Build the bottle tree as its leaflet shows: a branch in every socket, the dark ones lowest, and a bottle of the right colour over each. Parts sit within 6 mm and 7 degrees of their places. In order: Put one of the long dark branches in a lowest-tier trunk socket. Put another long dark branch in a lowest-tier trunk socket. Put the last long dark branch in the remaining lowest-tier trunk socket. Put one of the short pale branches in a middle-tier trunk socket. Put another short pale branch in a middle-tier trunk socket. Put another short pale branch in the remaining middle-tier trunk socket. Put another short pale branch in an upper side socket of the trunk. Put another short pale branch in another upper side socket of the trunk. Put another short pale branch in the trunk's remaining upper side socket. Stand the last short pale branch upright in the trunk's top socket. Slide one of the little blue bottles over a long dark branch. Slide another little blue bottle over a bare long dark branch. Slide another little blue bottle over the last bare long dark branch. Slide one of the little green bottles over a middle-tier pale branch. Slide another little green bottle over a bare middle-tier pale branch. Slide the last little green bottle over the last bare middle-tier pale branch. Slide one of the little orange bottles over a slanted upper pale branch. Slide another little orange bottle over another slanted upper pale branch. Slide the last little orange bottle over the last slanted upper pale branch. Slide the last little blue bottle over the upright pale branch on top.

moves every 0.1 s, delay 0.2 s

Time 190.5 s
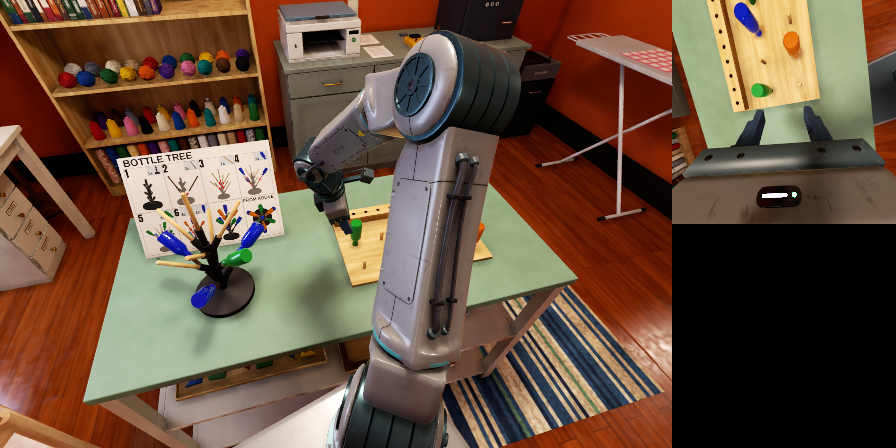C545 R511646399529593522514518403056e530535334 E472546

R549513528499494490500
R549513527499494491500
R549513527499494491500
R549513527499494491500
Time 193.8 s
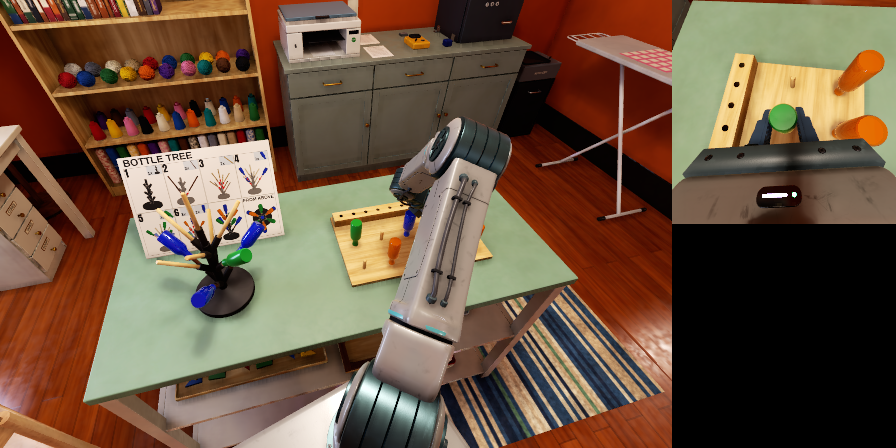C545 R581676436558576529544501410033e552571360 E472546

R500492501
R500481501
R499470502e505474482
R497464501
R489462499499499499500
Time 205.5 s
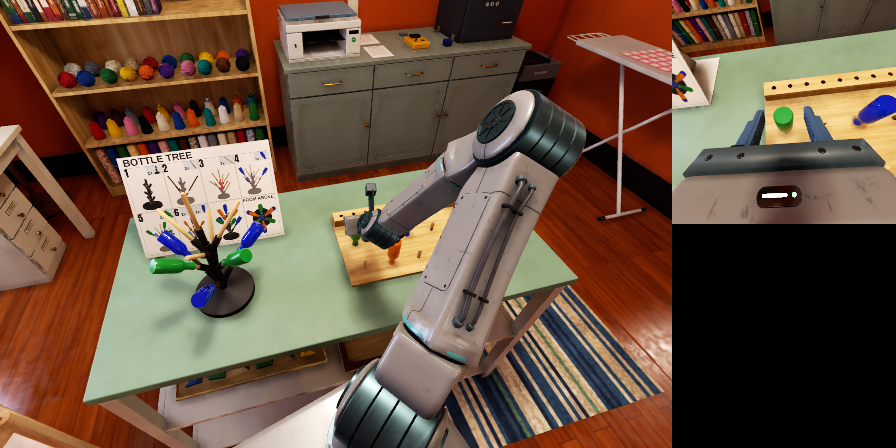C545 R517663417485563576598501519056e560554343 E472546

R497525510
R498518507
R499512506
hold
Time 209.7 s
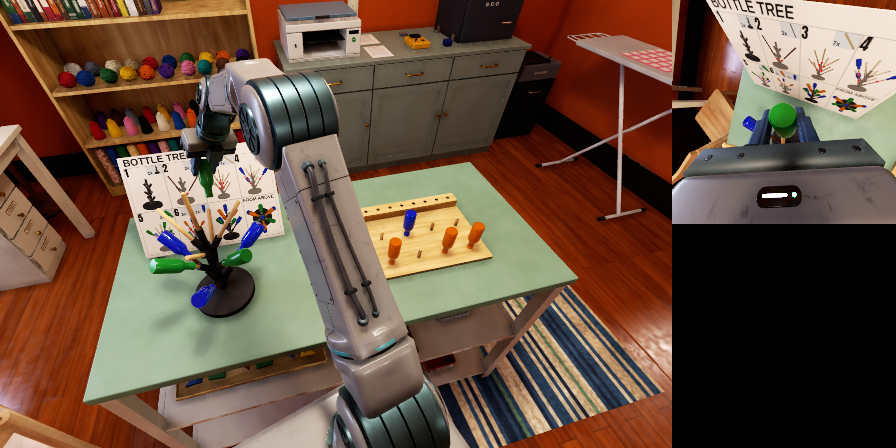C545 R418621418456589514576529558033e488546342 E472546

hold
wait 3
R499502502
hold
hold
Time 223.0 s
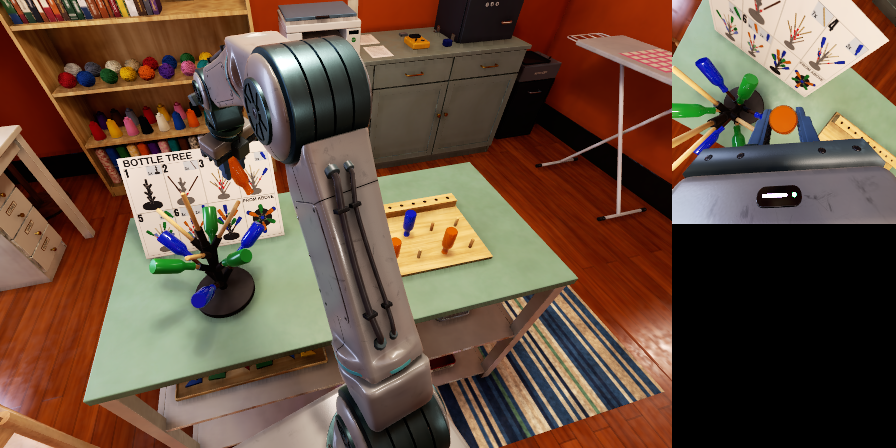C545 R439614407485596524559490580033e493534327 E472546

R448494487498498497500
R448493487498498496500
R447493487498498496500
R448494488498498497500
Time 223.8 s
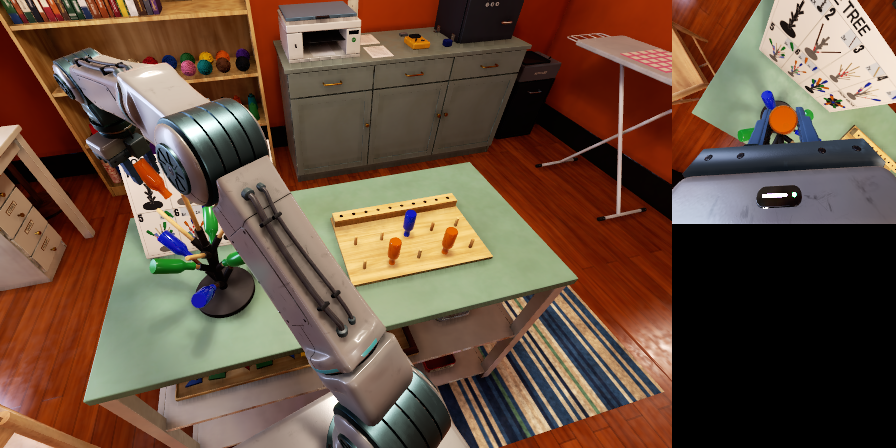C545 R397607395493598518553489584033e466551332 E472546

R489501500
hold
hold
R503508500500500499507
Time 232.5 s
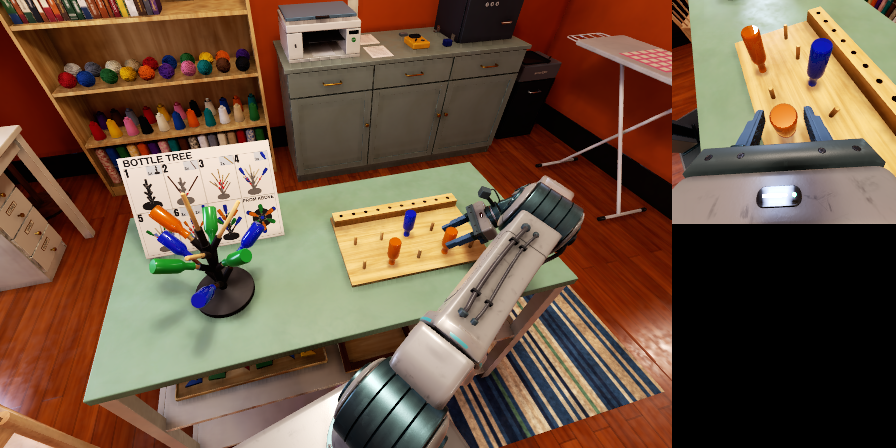C545 R580675411424564504507501600056e583593348 E472546

R500502501500500500460
R499503501500500500460
R500502501500500500490
R500502501500500500490
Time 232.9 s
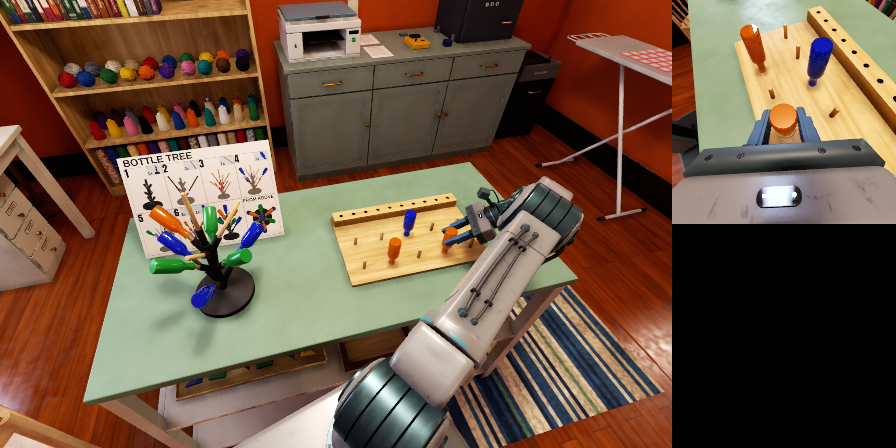C545 R580675411424564504507501600033e583593348 E472546

R500502501500500500490
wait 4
R499493501
R499482502
R500470502
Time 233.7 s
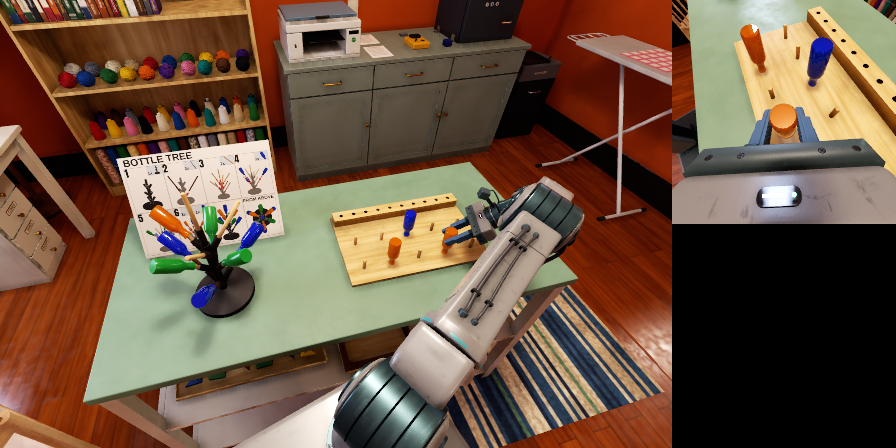C545 R580675411424564505507501600033e583593348 E472546

R498464501
R487465497500499500500
R473470491501497499500
R463474487502493499500e483452486
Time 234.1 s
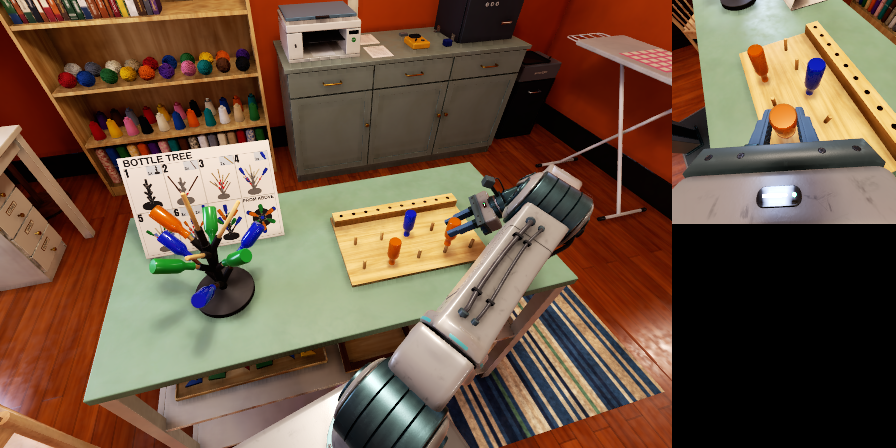C545 R580664411424565505507501600033e582585346 E472546

R458476485504491498500
R455479484504489498500
R454480483504488498500
R454482483504488498500
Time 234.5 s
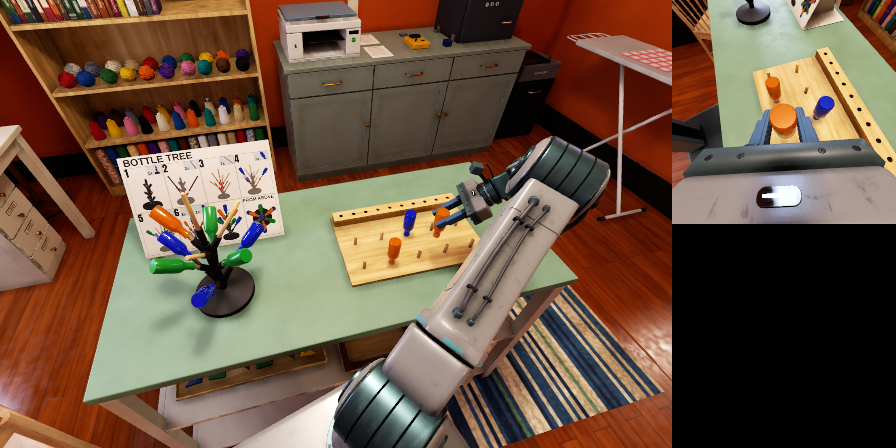C546 R566651406425566501499497600033e575567342 E472546

R453483483505488497500
R453485483505488497500
R453485483505488498500
R453486483504489498500
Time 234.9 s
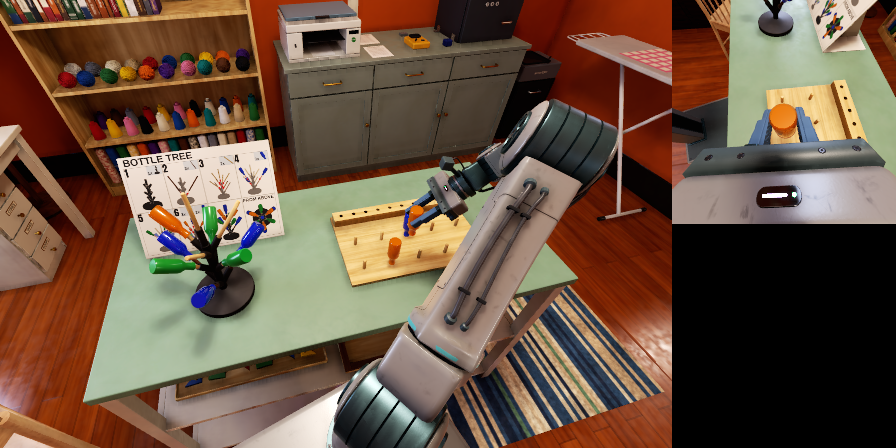C546 R546643398428569493481490598033e565552337 E472546

R453487482504489497500
R452488482505488497500
R453488482505488498500
R453489482505489498500
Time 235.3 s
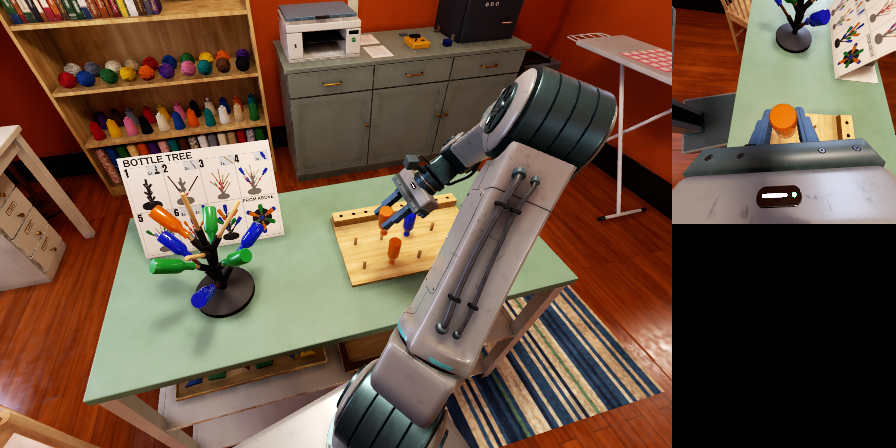C545 R525637390433573486464485592033e554542333 E472546

R453489481505489498500
R452489481505488498500
R453489481504488497500
R454490480504489497500
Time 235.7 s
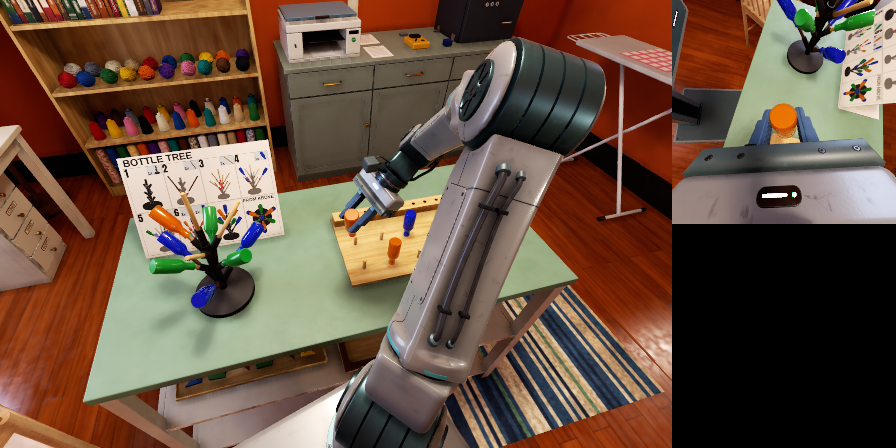C545 R505632381438576481448479583033e544534327 E472546

R454490479505489498500
R454489479505488498500
R454489479505488498500
R454489478505489497500
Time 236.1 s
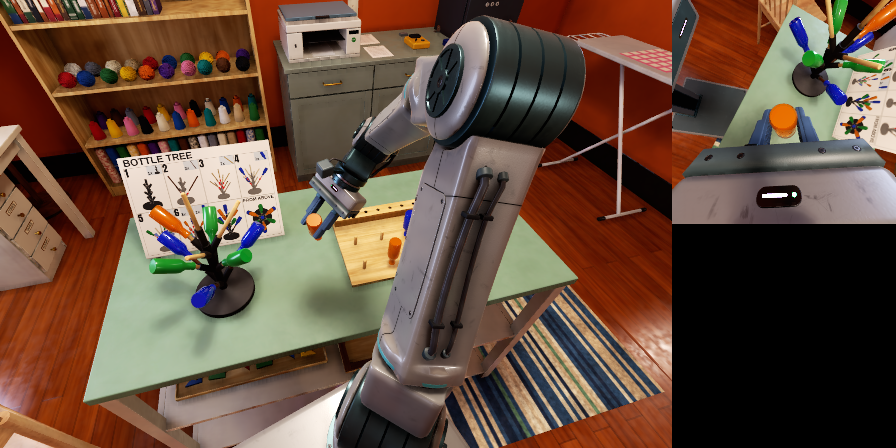C545 R486627372445580476434476571033e534528321 E472546

R455488477504489497500
R455487476504488498500
R456487477505488498500
R457486476505489498500
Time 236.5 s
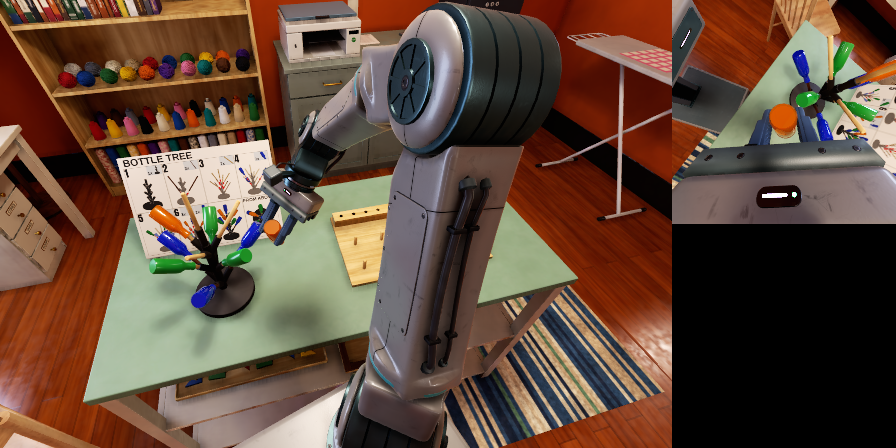C545 R466621361453584473422475557033e524525315 E472546

R458485474505489498500
R459484473504489498500
R461483473504489498500
R466484475504491498500
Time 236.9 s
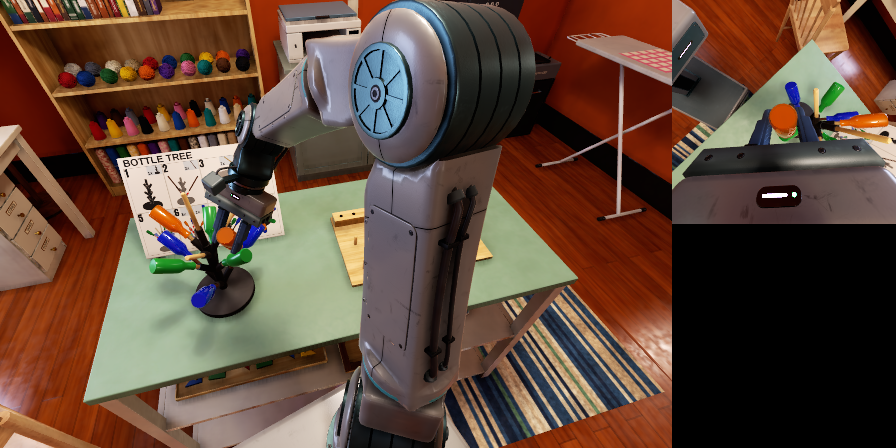C545 R448615350461588473412474541033e517522310 E472546

R472486479502493499500
R479490485501496499500
R485495491501498500500
R491499496
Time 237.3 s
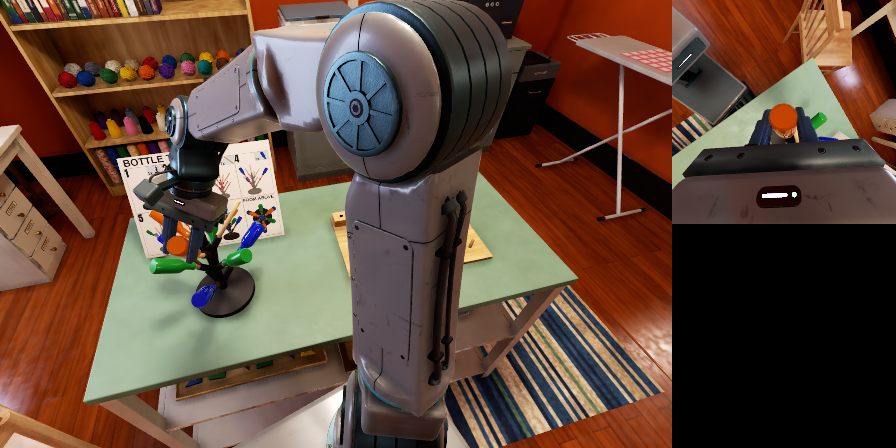C545 R434608339468591473407475527033e513522306 E472546

hold
hold
hold
R499508505499500499507
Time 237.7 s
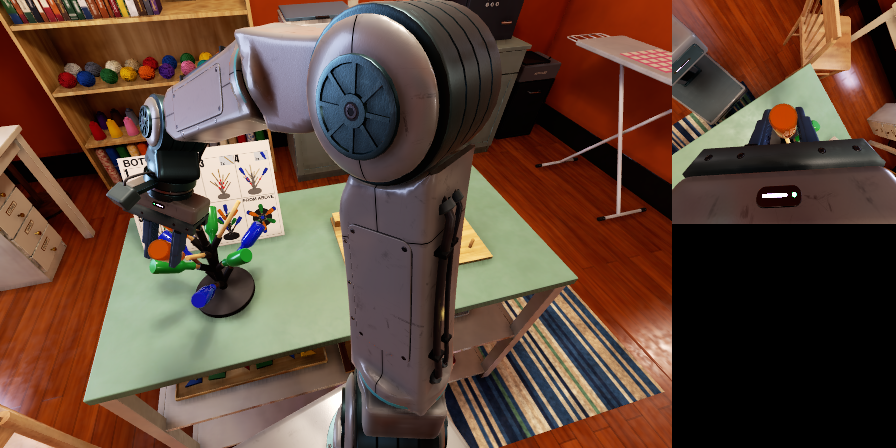C545 R430607336468591473407475525033e512522306 E472546

R499515509498500499500
R499514510
R499509507
hold
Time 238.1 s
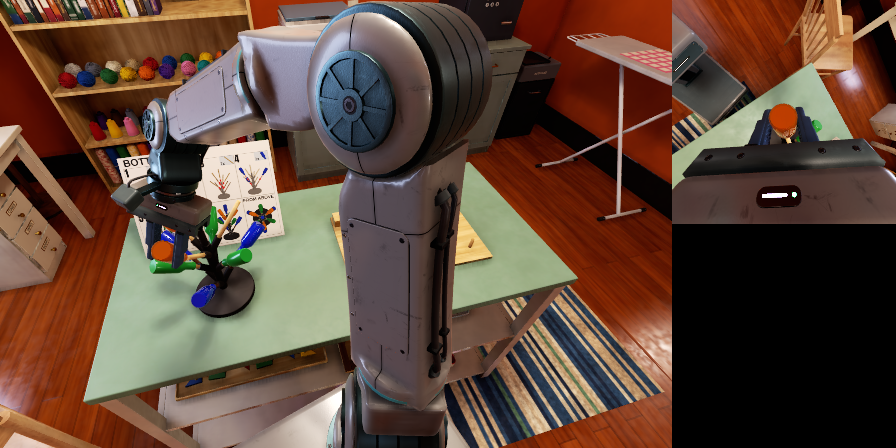C545 R430609337469591472406476525033e511523310 E472546

hold
hold
R498504503500501499500
R496506504
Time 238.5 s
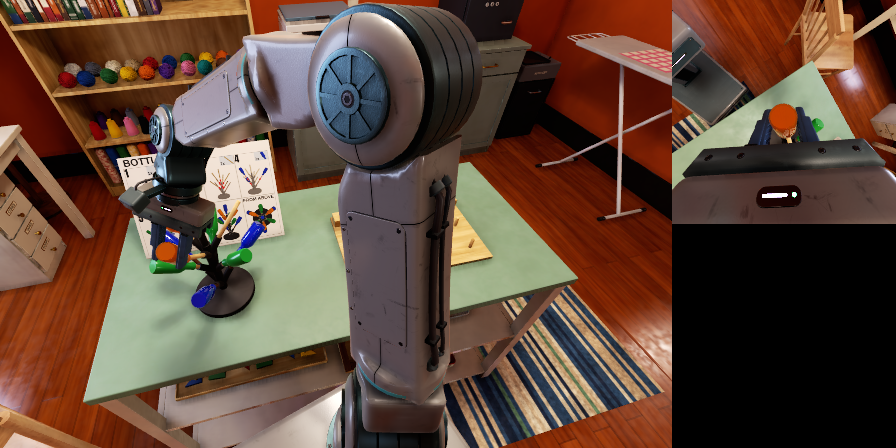C545 R430612339469591471406476525033e511523312 E472546

R496506504
R498506505501500500500
R499508506502500500500
R498511507503500500500
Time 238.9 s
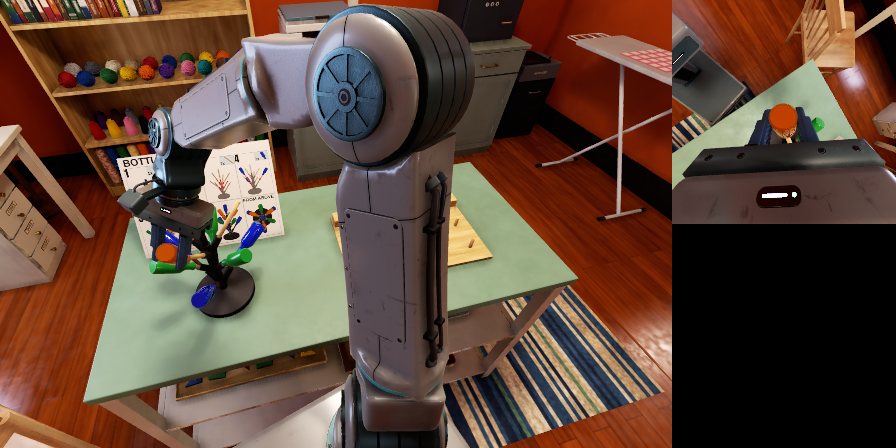C546 R429613339469591472406477526033e511524314 E472546

R498508506503500500500
hold
hold
R498514509504500501500
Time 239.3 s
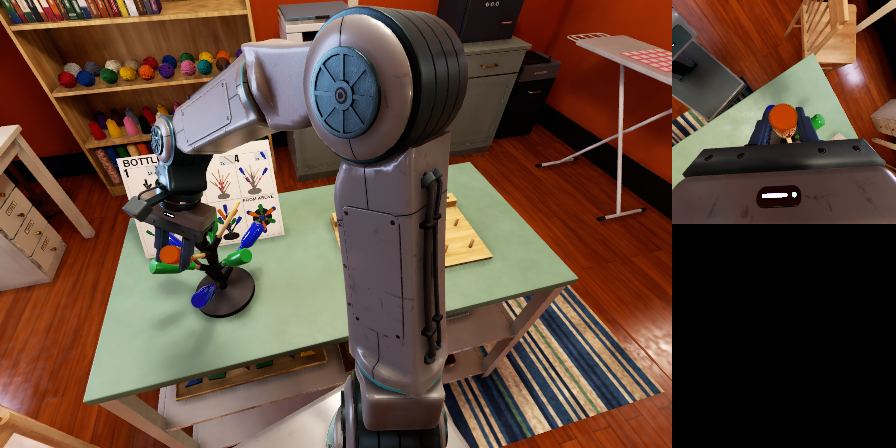C546 R429616341469592475406476525033e510525315 E472546

R497526517508500501500
R497530521509500501500
R497528520508500501500
R497523518
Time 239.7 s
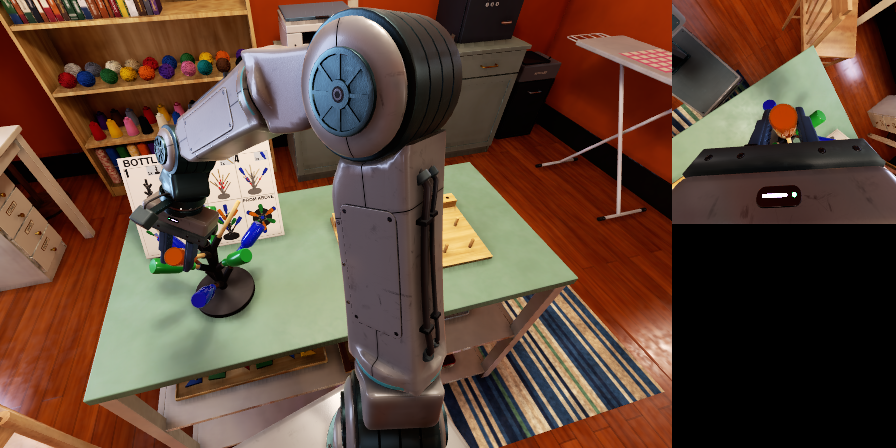C545 R429622345469593481407473524033e509526317 E472546

R497517514
R498511510
R499506505
R499503503
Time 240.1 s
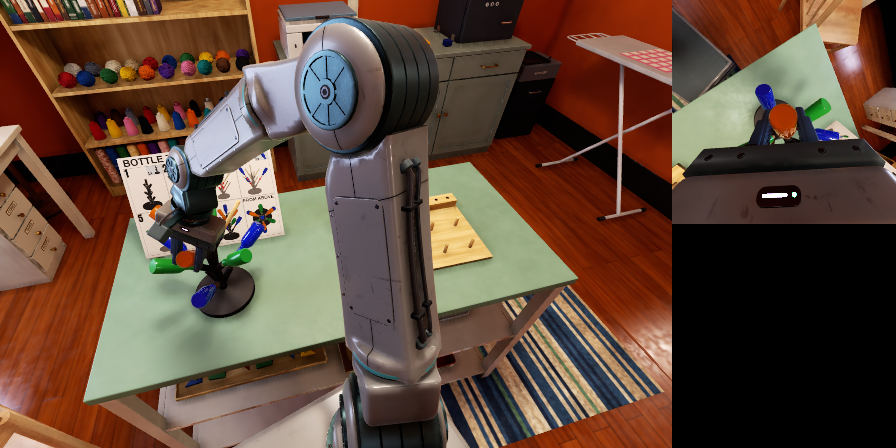C546 R428631352468594488407471521033e507529324 E472546

hold
hold
R499503503500500500519
hold
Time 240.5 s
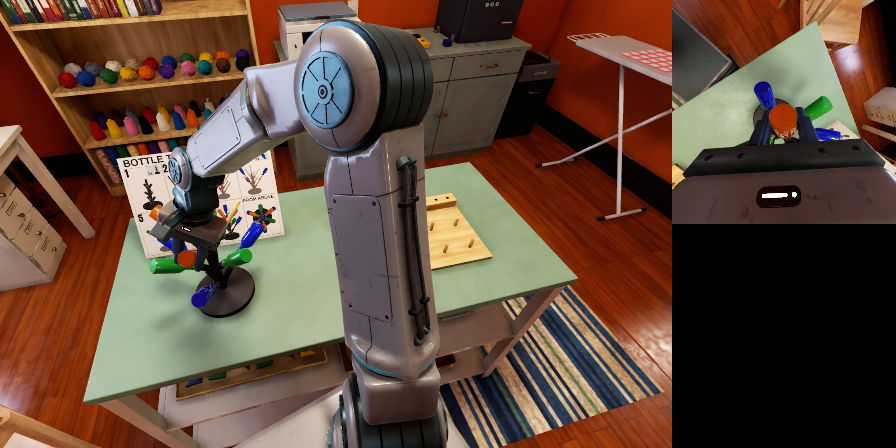C545 R427632353468594488407471521033e507530326 E472546

hold
R499501500
R500496499
R502488497
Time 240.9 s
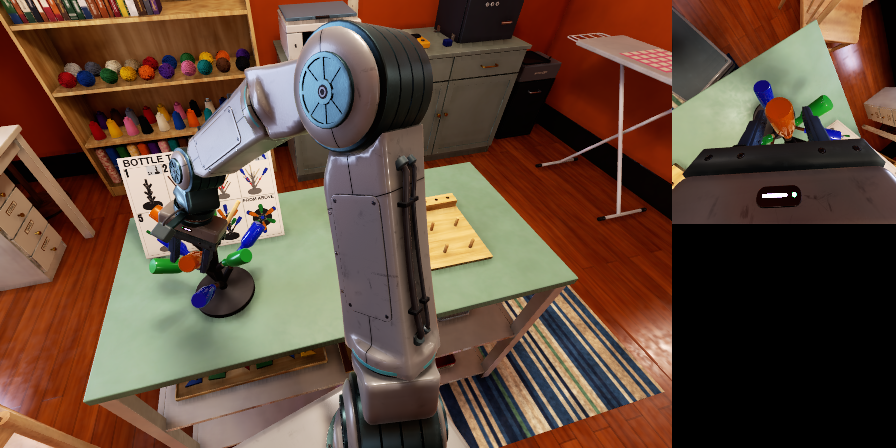C545 R428632353468594488407471521052e507530326 E472546

R504479494
R506473491
R515478498500502500504
R529492510499504499500
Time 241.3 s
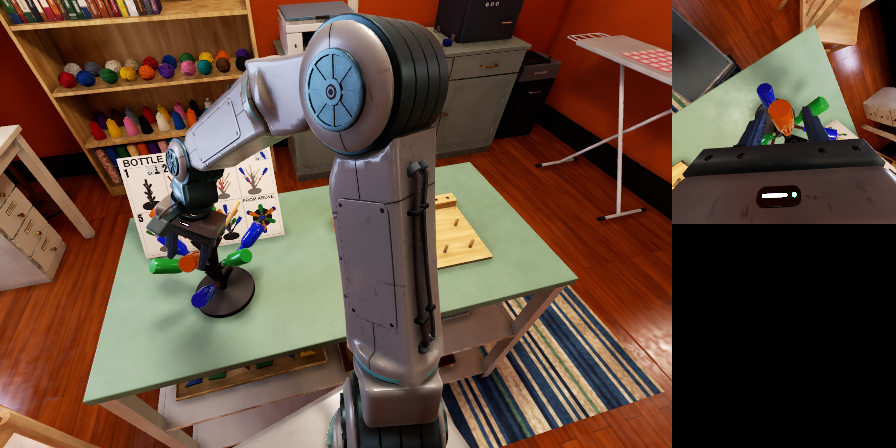C545 R429625351468594488407471521052e509527321 E472546

R540505521498507498500
R545512526497511498500
R547515528497514497500
R547516528497515496500
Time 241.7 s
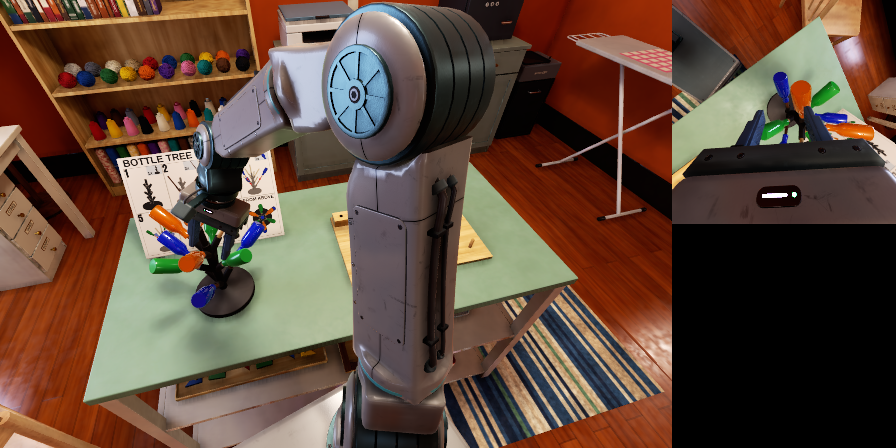C545 R443623355468594489408472529056e514524313 E472546

R547517529497515496500
R547517529497515497500
R547517529497515497500
R547517529497515496500
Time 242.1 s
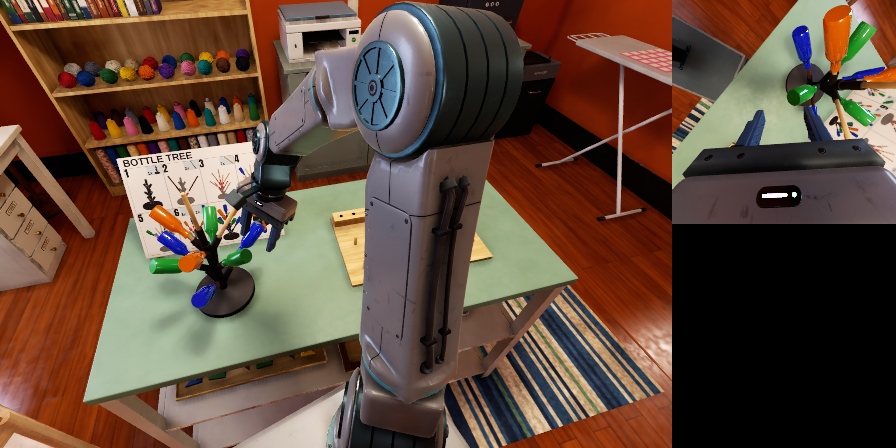C545 R463629367470595492416478550056e519524315 E472546

R547518528497515496500
R548518526497515496500
R549519524497515496500
R549521521497515496500
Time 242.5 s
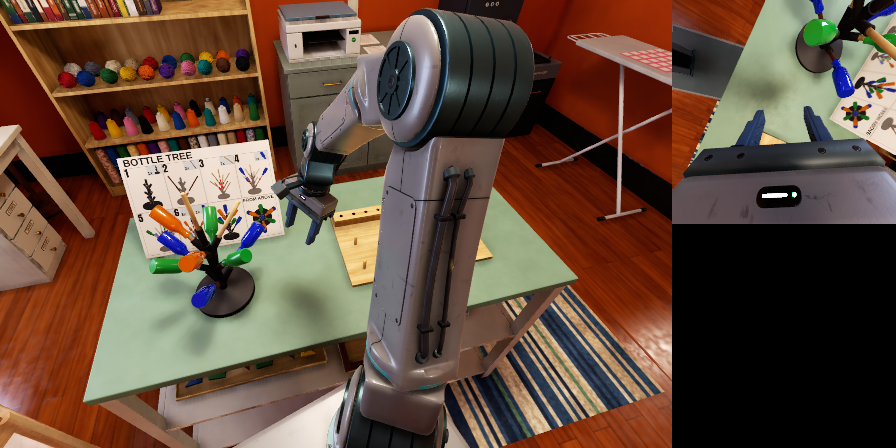C545 R484636378473596494429485569056e524527321 E472546

R549522519497515497500
R549523519498515497500
R549524519498515496500
R549524519497515496500
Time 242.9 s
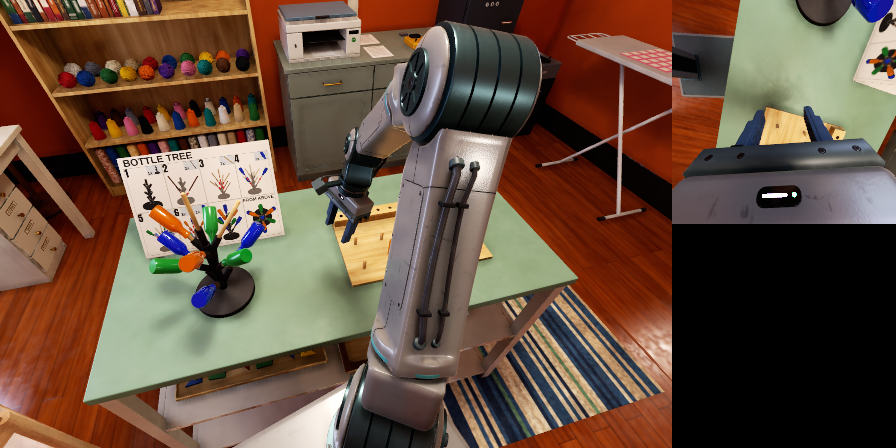C545 R505644387476597495446491583056e530531327 E472546

R548524519497515496500
R548525519497515496500
R544524518497513497500
R538522516498511498500
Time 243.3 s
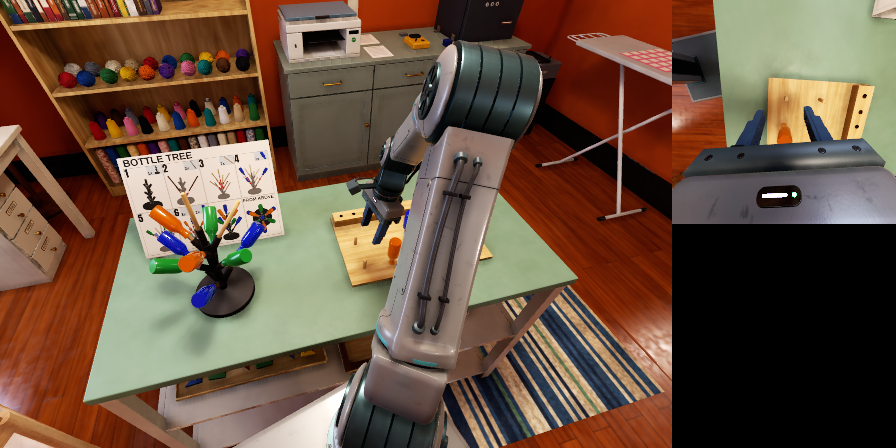C545 R526654395480598496466497594056e537537335 E472546

R529518513499508498500
R520515509500505498500
R510510506500502499500
R504505503
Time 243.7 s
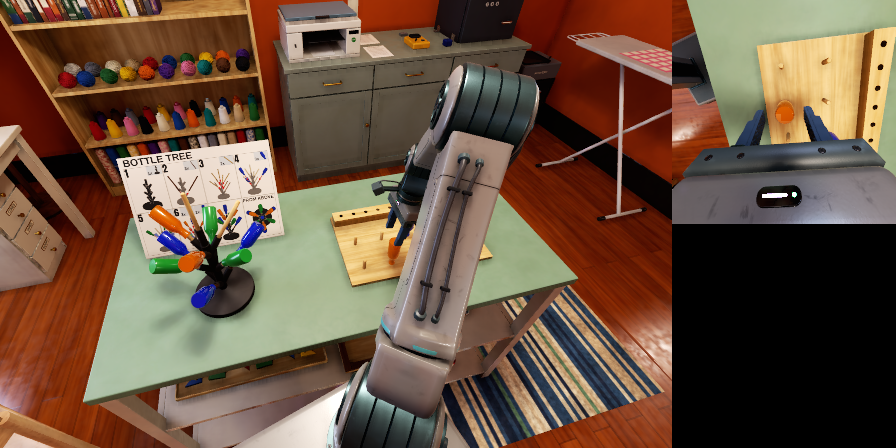C545 R541662401482598495480501598056e543545343 E472546

hold
hold
hold
R498514499
R497526498
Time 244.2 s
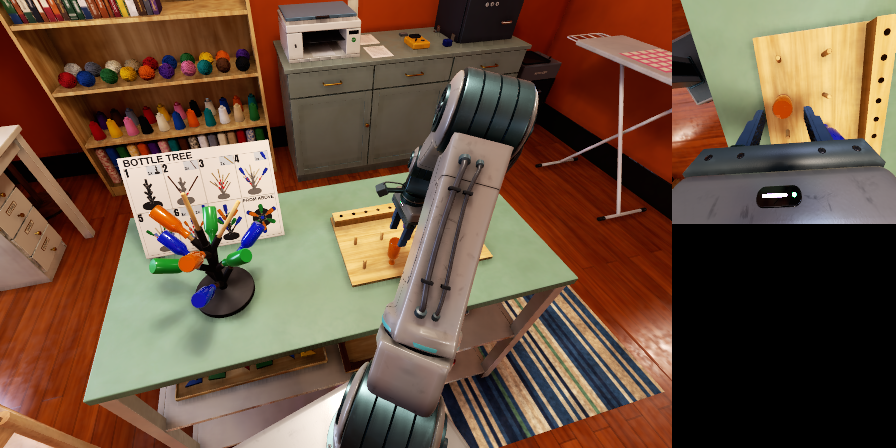C545 R543664402483598496481501598056e544547344 E472546

R497531499
R497527500
R498520500
R499512501500500500460
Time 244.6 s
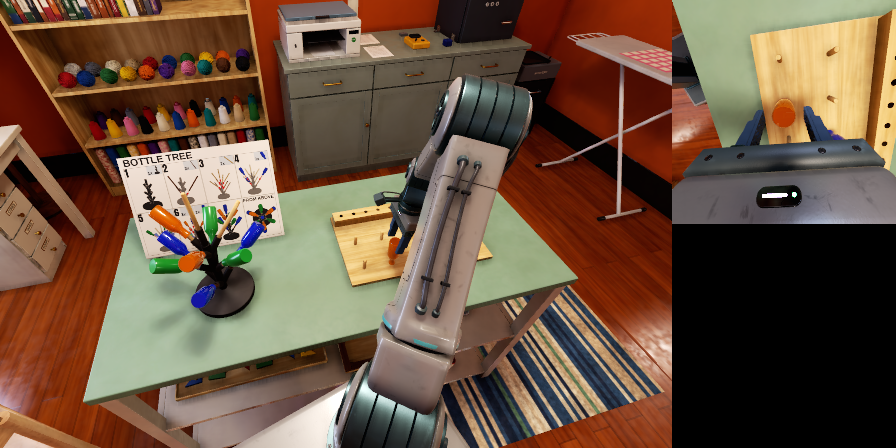C546 R542672401483598496481501598056e545551348 E472546

R499506501501500500460
R499503501501500500460
R499503501
hold
